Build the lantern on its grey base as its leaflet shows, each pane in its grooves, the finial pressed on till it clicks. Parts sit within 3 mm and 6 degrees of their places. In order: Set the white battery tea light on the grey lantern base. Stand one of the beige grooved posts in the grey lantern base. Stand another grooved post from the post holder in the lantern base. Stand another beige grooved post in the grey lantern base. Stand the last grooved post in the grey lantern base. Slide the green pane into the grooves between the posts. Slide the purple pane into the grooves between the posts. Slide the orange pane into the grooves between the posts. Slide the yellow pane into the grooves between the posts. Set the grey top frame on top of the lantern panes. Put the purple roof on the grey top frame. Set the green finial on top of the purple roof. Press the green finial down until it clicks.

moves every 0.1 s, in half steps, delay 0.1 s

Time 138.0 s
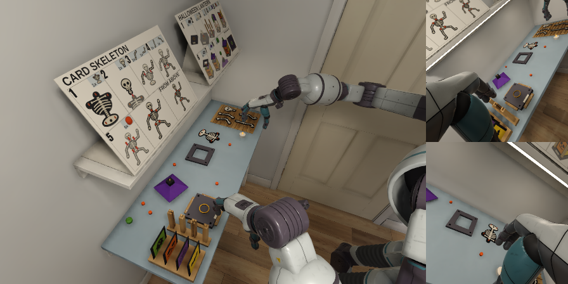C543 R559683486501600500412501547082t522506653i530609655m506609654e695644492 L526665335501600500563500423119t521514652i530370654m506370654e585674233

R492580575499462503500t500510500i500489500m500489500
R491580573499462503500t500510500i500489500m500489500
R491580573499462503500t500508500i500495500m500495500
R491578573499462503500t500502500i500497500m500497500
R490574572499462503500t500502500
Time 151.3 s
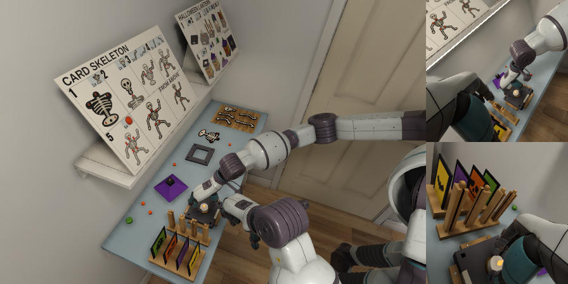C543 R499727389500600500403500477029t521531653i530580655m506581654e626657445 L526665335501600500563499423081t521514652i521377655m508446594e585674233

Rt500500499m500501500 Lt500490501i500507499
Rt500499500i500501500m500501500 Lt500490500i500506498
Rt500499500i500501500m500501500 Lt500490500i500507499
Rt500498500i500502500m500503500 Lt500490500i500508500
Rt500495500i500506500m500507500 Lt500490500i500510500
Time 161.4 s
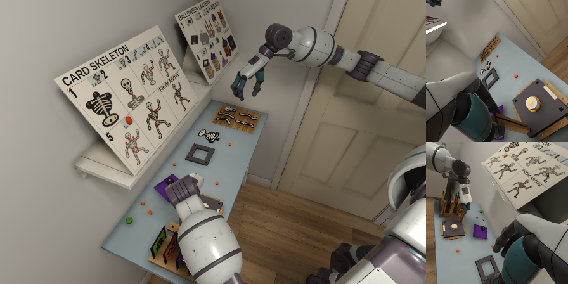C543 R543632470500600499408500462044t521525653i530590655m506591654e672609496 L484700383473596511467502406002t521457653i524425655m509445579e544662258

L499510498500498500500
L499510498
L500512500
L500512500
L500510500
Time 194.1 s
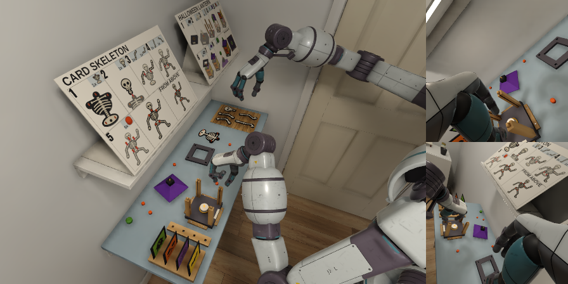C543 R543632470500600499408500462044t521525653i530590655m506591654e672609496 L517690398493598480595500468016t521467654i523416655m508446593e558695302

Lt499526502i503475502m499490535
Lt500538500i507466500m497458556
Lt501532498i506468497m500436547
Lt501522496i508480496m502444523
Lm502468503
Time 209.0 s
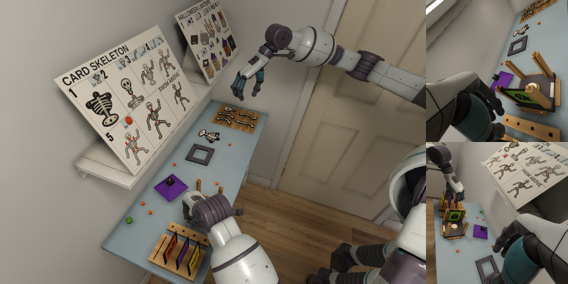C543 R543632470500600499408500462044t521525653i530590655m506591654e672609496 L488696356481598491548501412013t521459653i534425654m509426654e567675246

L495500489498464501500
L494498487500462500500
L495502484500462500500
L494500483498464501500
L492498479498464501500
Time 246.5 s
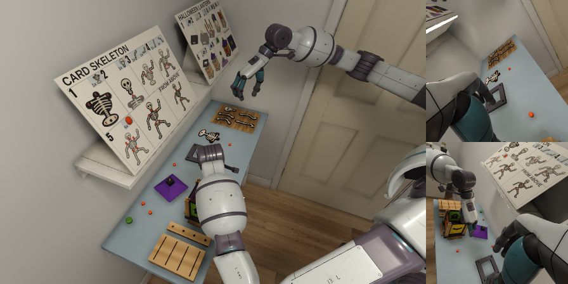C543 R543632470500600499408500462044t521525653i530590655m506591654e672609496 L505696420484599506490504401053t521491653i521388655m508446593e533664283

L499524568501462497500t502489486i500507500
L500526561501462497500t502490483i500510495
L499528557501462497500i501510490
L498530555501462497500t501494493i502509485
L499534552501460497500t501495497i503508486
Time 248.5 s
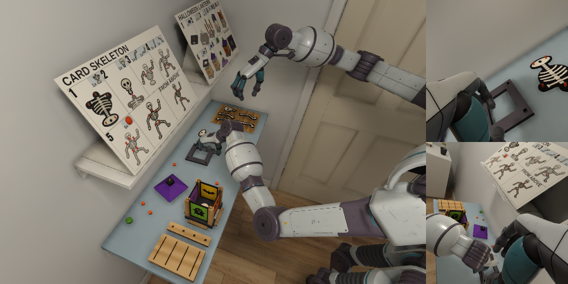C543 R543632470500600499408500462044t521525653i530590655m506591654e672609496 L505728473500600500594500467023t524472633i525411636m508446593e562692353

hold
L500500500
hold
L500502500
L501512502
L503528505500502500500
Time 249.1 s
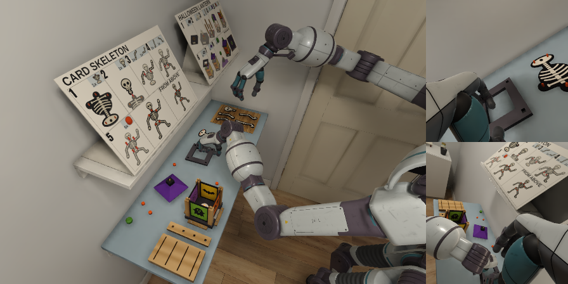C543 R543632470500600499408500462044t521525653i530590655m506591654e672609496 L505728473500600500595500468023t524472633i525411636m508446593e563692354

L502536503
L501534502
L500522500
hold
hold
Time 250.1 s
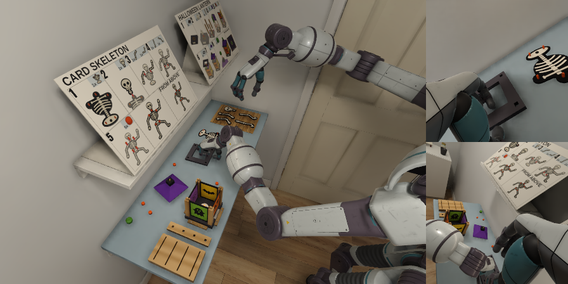C543 R543632470500600499408500462044t521525653i530590655m506591654e672609496 L506737473501600500594499467023t524472633i525411636m508446593e565694353

L500508500
L500500500
hold
hold
Li500501500
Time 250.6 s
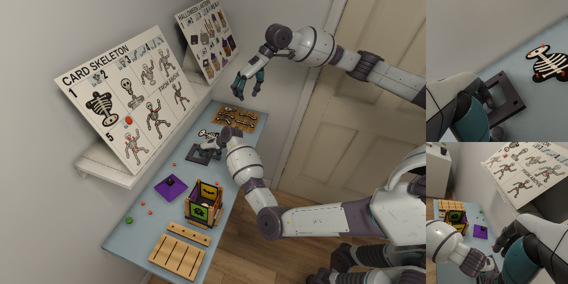C543 R543632470500600499408500462044t521525653i530590655m506591654e672609496 L506737473500600500594500467023t524472633i525411635m508446593e565694353

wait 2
Lt499499500i500501500
Lt500495500i501505500
hold
Li501505500
Lt500498500i501505500
Li500505500
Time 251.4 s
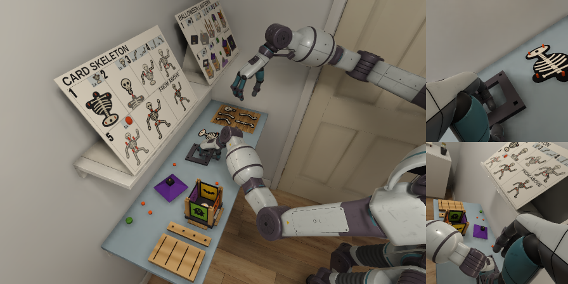C543 R543632470500600499408500462044t521525653i530590655m506591654e672609496 L506737473500600500594500467015t525467634i526418635m508446593e565694354

Lt499498500i500505500
Lt499497500i500505500
Lt500500499i500501499
Lt501498498i501503498m500500498
L500502500t501495497i501505497m500501496
L500502500t501494498i501506498
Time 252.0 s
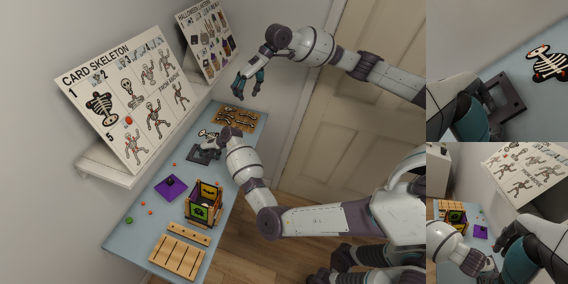C543 R543632470500600499408500462044t521525653i530590655m506591654e672609496 L505738473501600500594500467010t525465633i526422635m508446590e565694354

L500502500i501506498m500500496
L500502500t500494499i501507498m500500496
L500504500t500494498m500500496
Lm500500496
hold
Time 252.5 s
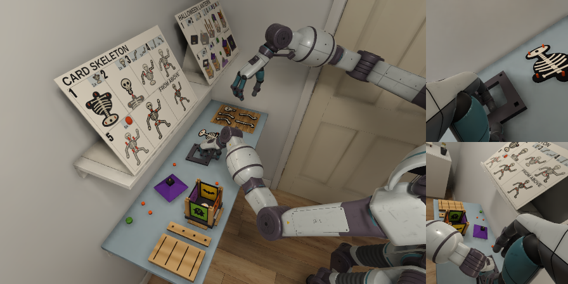C543 R543632469500600499408500462044t521525653i530590655m506591654e672609496 L505738474500600500594500467010t524465633i526422635m508446585e565694354

Lm500500496
hold
Lm500499497
hold
L500500500
L500494500i501507497m500499498
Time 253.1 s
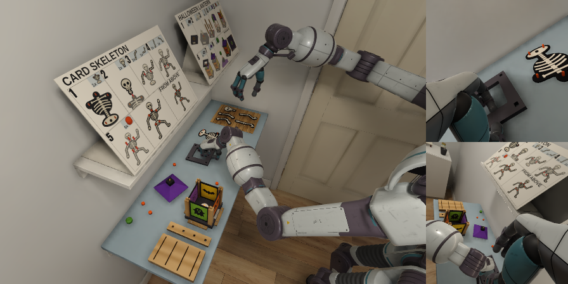C543 R543632469500600499408500462044t521525653i530590655m506591654e672609496 L506737473500600500594500467010t524464633i526422635m508445580e565694354

L500486500
L500476496
L503470489
L506466471501502502500
L508460448
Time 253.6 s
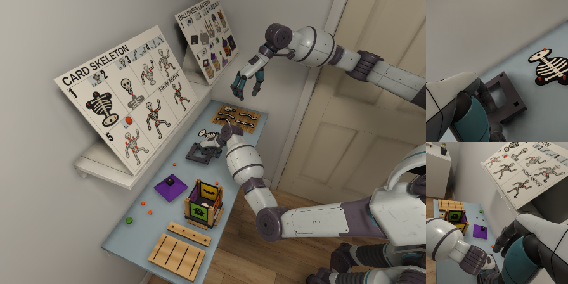C543 R543632470500600499408500462044t521525653i530590655m506591654e672609496 L506731471500600500594500466010t524464633i526422635m508444578e564694351

L510454428498502501500
L510446417498502501500
L510442412e483506422
L508440413500502500500
L508438413
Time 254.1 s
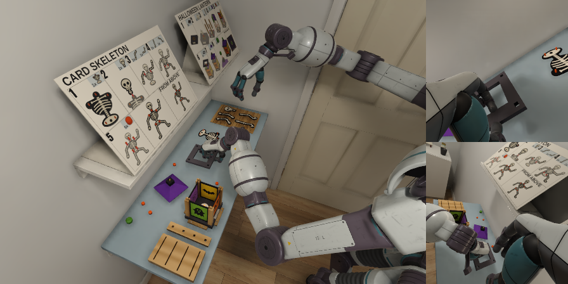C543 R543632469500600499408500462044t521525653i530590655m506591654e672609496 L508717449498600501594502465010t524464633i526422635m508444578e561697331

L508440413498502501500
L507440411
L504440411
L506442410499502498500e481488427
L507446407e483484422
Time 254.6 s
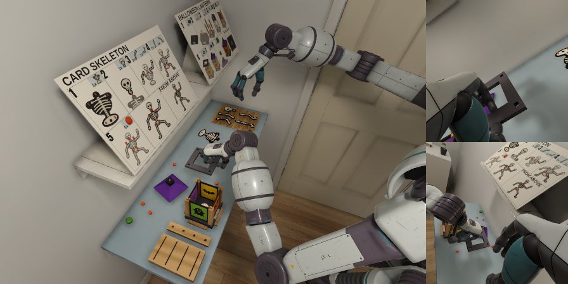C543 R543632470500600499408500462044t521525653i530590655m506591654e672609496 L510701425497600502593504463010t524464633i526422635m508444578e558696311

L506454403498502501500
L505462401
L506478398
L506494398499502498500
L506508405
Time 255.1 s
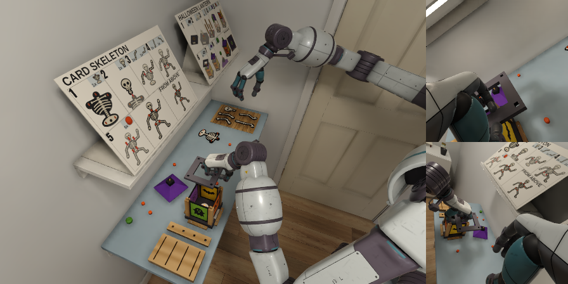C543 R543632470500600499408500462044t521525653i530590655m506591654e672609496 L512694396496600502592504462010t524464633i526422635m508444578e559692286

L503514416
L501518441498500501500
L501520467
L502516487
L500506496
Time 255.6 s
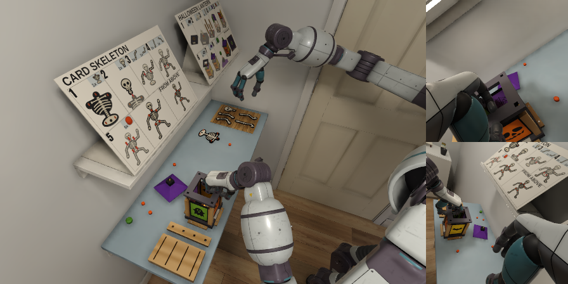C543 R543632469500600499408500462044t521525653i530590655m506591654e672609496 L512698385496600502592504462010t524464633i526422635m508444578e565691271

hold
hold
L500506500499498498500
L499512498500496496500
L497510499
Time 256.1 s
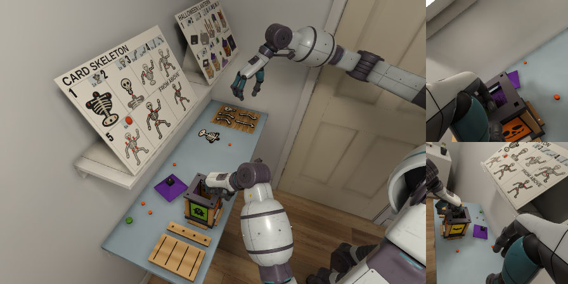C543 R543632469500600499408500462044t521525653i530590655m506591654e672609496 L512699384498600501593503463010t524464633i526422635m508444578e566691271

hold
L500500500
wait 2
L500504500
L500508500
L500510500
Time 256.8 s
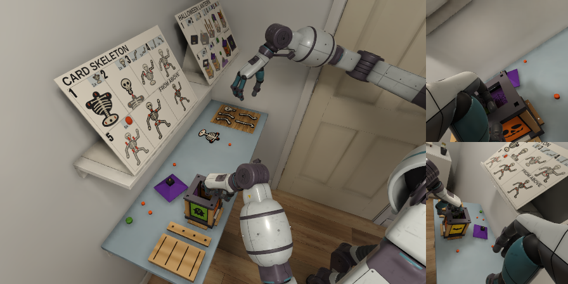C543 R543632470500600499408500462044t521525653i530590655m506591654e672609496 L512701384498600501593502463010t524464633i526422635m508444578e566691271

L500508500
L500510500
L500510500e499496494
L500510500e499496494
L500508500
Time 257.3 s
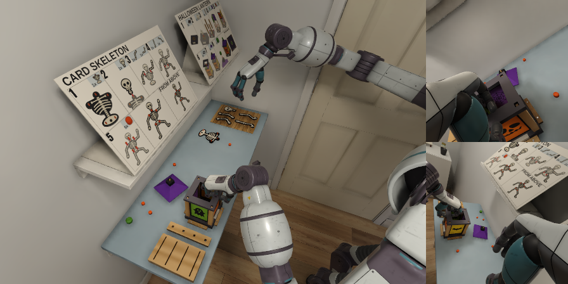C543 R543632470500600499408500462044t521525653i530590655m506591654e672609496 L512703384498600501593502463010t524464633i526422635m508444578e567691270

hold
L500500500
hold
L500500500
hold
hold
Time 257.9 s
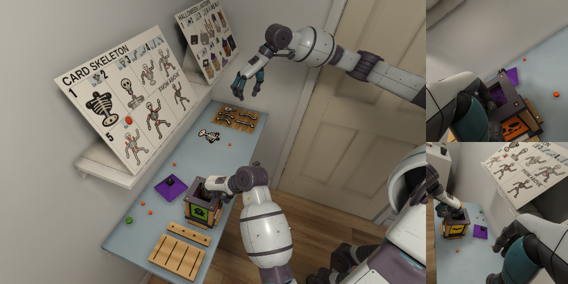C543 R543632470500600499408500462044t521525653i530590655m506591654e672609496 L512703384498600501593502463011t524464633i526422635m508444578e567691270

hold
Lt501496499i501506497
Lt500499500i500502499
Lt500501500i500499500
hold
Lt500501500
Lt500501500i500499500
Lt500504501i500497500
Lt500508500i499491499m500501504
Lt500509501i499490499m500502508
Lt500504500i499494500m500501511
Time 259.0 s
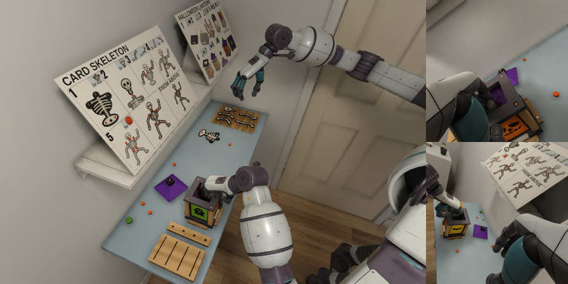C543 R543632470500600499408500462044t521525653i530590655m506591654e672609496 L512703384498600501593502463021t524472633i526414635m508445581e567691270

Lm500500509
Lm500499506
L500498500
L500486500m500500502
L500470500
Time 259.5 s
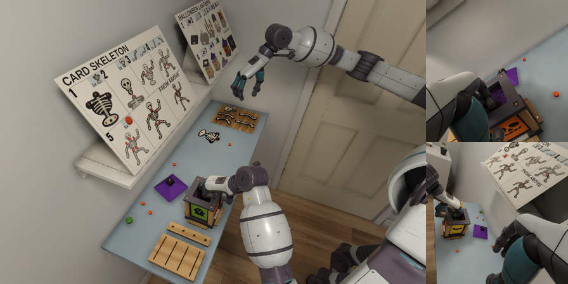C543 R543632470500600499408500462044t521525653i530590655m506591654e672609496 L512703384498600501593502463025t524474633i525410635m508445592e566691270

L500458500
L500454500
L500458500
L500468500
L500482500
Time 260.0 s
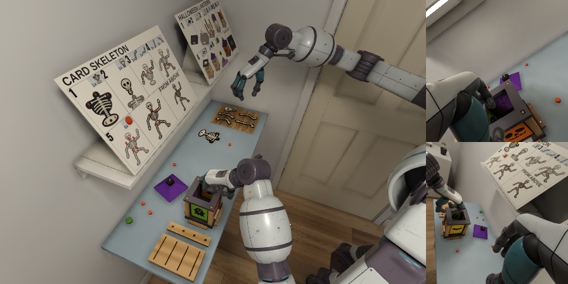C543 R543632470500600499408500462044t521525653i530590655m506591654e672609496 L512692384498600501593503463025t524474633i525410635m508446593e562689273

hold
hold
hold
Lt500502504i500496506m500500505
Lt500512514i501483516m499498524
Lt502527519i504470518m498473550
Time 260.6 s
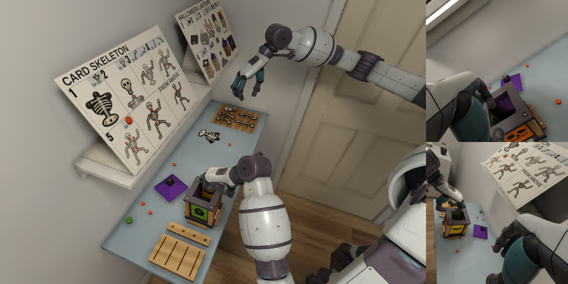C543 R543632470500600499408500462044t521525653i530590655m506591654e672609496 L512691384498600501593502463039t524482644i525397649m508446610e561689274

Lt498533513i508471511m500433553
Lt499526504i507480502m502437533
Lt497513499i505492499m502458509
Lt498505499i502497499m501480500
hold
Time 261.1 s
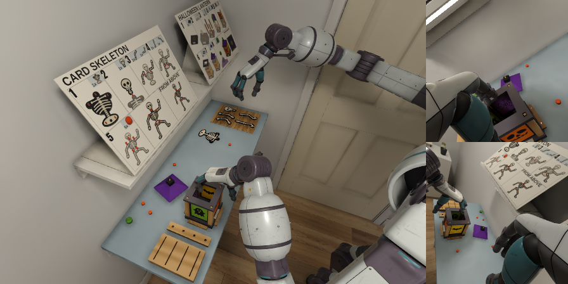C543 R543632470500600499408500462044t521525653i530590655m506591654e672609496 L512691384498600501593502463119t522513652i533372654m509373655e561689274

hold
L490498515500502500500t500494501i500502500m500502499
L480496533t500490501i500505500m500507499
L469492554499504498500t500488501i500507500m500509500
L462492568499506498500t500489500i501505498m500510500
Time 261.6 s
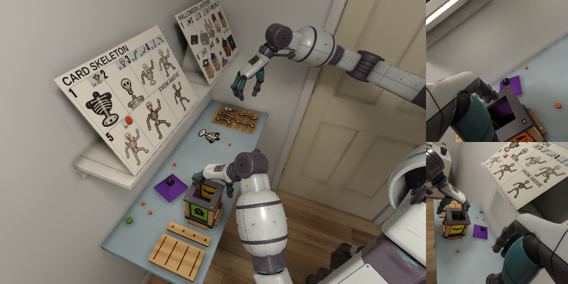C543 R543632469500600500408500462044t521525653i530590655m506591654e672609496 L507690393499600500592501461101t522502653i533382656m509378654e557689280

L452496579500506500500t500490500i501504498m500511500
L445504583501504502500t500490500i500505499m500511500
L441512583501504502500t500490500i500507500m500511500
L438522580t500489500i500510500m500511500e475492571
L436530576t500489500i500510500m500511500e481492565
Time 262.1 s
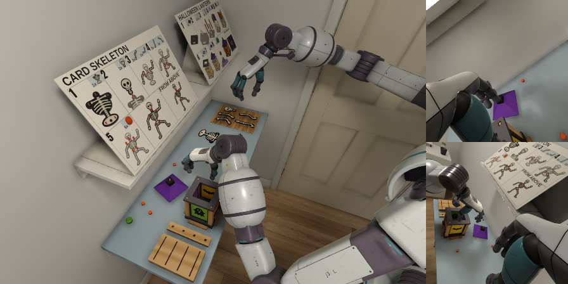C543 R543632470500600499408500462044t521525653i530590655m506591654e672609496 L494692412499600500591501458074t522488653i534391655m509394654e548687301

L434534568t500490500i500510500m500510500e485494560
L428540558503506501500t500491500i500510500m500510500
L422548541503514501500t500493500i500511500m500505500
L416548512503522501500t500499500i500505500m500505500
L416548485500528500500t500498500i500505500
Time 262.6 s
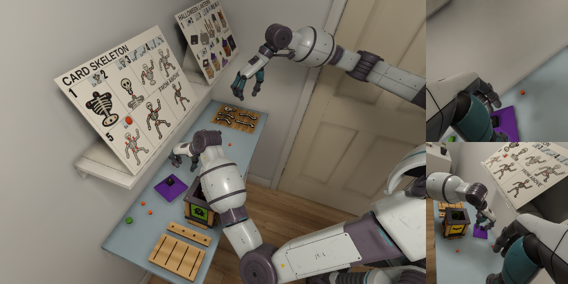C543 R543632470500600499408500462044t521525653i530590655m506591654e672609496 L472704425500600499585500447048t522476653i534407655m509408654e543684313

L426542470500530500500t500499500i500501500m500501500
L442536470503528501500t500495499i500504499m500502499
L462532476503518501500t500499500i500502500m500501500
L478526487503510501500t500497500i500502500m500502500
L490516495t500502500i500500501m500500501
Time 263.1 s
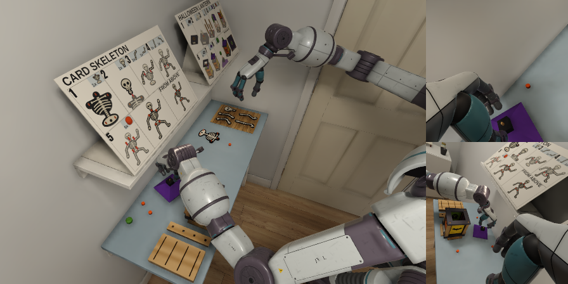C543 R543632469500600499408500462044t521525653i530590655m506591654e672609496 L460712420500600499574499433042t522473653i534410655m509410654e540679308

hold
L501500497500500500500
hold
L500504500
L500518504
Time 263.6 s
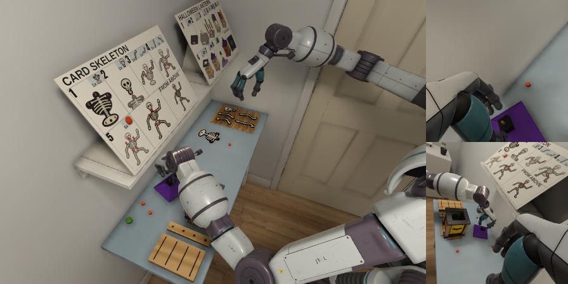C543 R543632469500600499408500462044t521525653i530590655m506591654e672609496 L460713420500600500574500432044t522475653i534410655m509410655e540680307

L501534509500502500500
L501538506
L501534502
L500522500
hold
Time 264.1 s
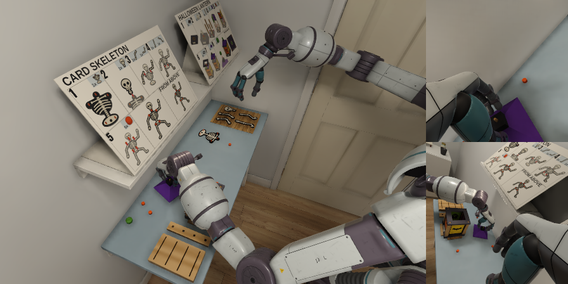C543 R543632470500600499408500462044t521525653i530590655m506591654e672609496 L460721421500600500573499432044t522475653i534410655m509410655e542682308

hold
hold
Lt500499501i500504500m500502500
Lt500496501i500507500m500505500
Lt500495500i500507499m500505500
Lt500494500i500507500m501505500
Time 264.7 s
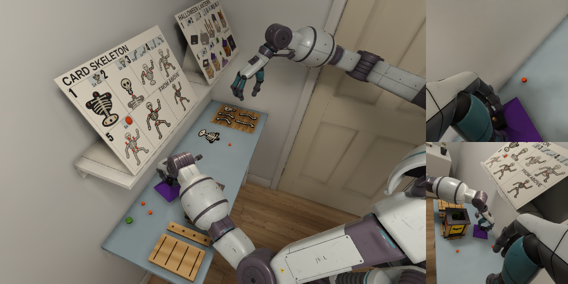C543 R543632470500600499408500462044t521525653i530590655m506591654e672609496 L460721421500600500573500432035t522471653i534417655m509414655e542682308

Lt500494500i500506500m501505500
Li500506500m500506500
Lt499500500i500502500m500506500
Lt500500499i500501499m500506499
Lt501489497i499506498m500503498
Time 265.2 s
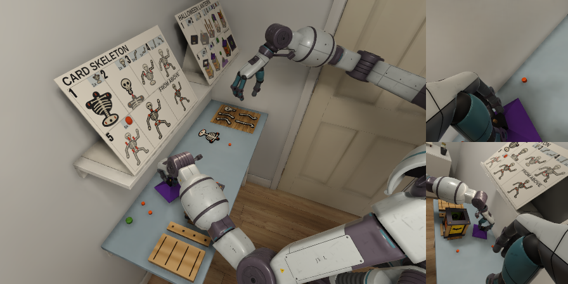C543 R543632470500600499408500462044t521525653i530590655m506591654e672609496 L460721421500600500573500432027t521469654i534421655m509421655e542682308

Lt502479495i499510497m499505497
Lt502473493i498513497m499509496
Li498513496
hold
hold
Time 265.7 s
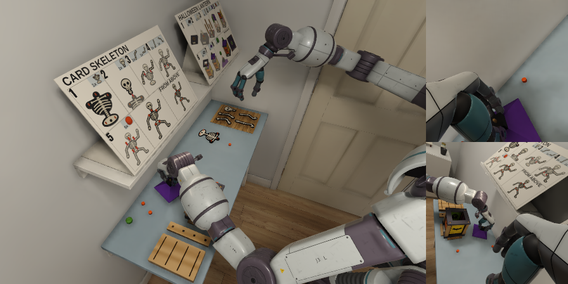C543 R543632470500600499408500462044t521525653i530590655m506591654e672609496 L460721421500600500573500432024t521466653i534422655m509420654e542682308

L503482501
L507464503500498500500
L528454511500490500500
L552452515500482500500
L555434509500476500500
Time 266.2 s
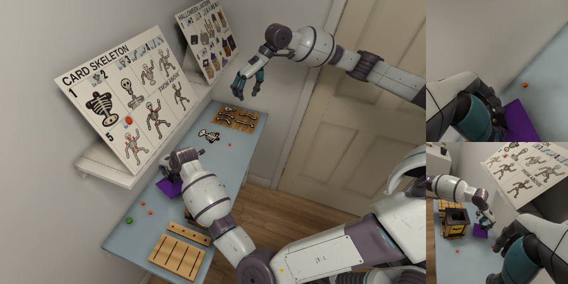C543 R543632470500600499408500462044t521525653i530590655m506591654e672609496 L467711423500600500579500439024t521466653i534422655m509420654e542682309

L542414493500472500500
L526402477500474500500
L517404466497476499500
L521408457497478499500
L530418449499480498500e488484480
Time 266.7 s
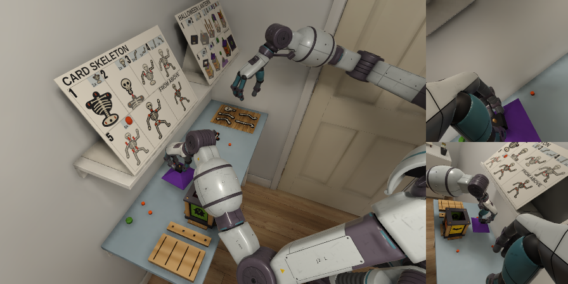C543 R543632470500600499408500462044t521525653i530590655m506591654e672609496 L474688416499600500590501456024t521466653i534422655m509420654e541681308

L548438440499484498500
L563458434497488499500
L575480431497494499500
L576492433
L570500438
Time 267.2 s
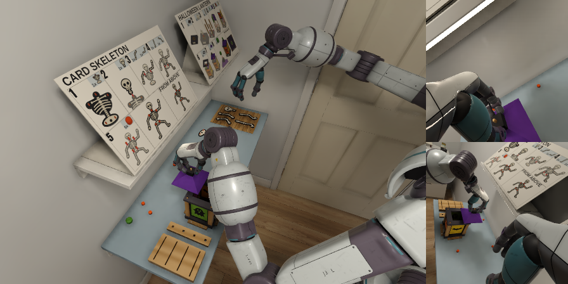C543 R543632469500600499408500462044t521525653i530590655m506591654e672609496 L492679397499600501594501465024t521466653i534422655m509420654e545682294

L560504449
L540510466t504476493m499511496
L522514482499498498500
L509512492
hold
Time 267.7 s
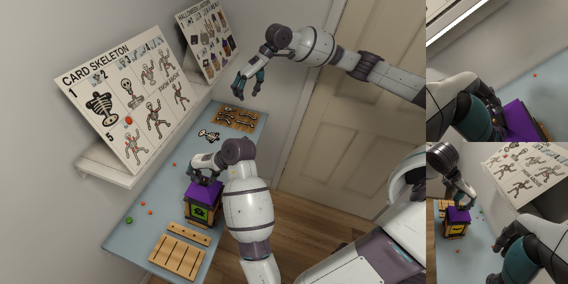C543 R543632470500600499408500462044t521525653i530590655m506591654e672609496 L500681390499600500594501466024t521466653i534422655m509421654e550685285

hold
hold
hold
L500504500499502498500
L503508501
L503508501
